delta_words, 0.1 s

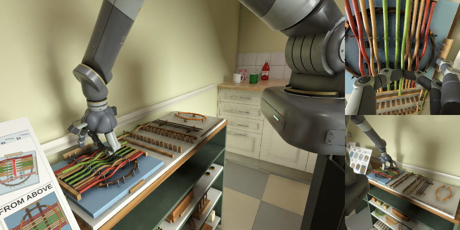R -256 315 591, -11 97 20, -81 -20 55, 1, tips 0 -13 158, 30 95 176, 0 11 160, -30 95 176. Base. Camera 390, -1 31 95, 100 4 0

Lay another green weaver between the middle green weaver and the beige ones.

R down 8 tipaway 1 close 1t500505497i500500500m500492496r500500500 B500500500
